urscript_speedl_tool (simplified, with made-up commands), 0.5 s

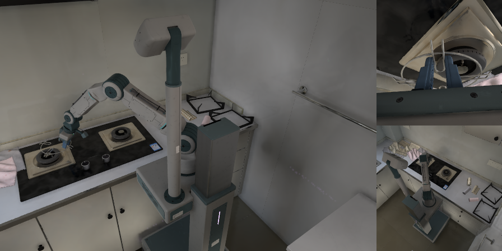R -658 916 1141, -41 91 8, -18 0 -98, 17. Base. Camera 996, 1 56 83, 100 -2 0

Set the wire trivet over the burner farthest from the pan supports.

speedl(in_tool([-0.030, 0.095, 0.060, 0.02, -0.01, 0.05]), a=5)
rq_move(255)
set_base([0.000, 0.000, 0.000])
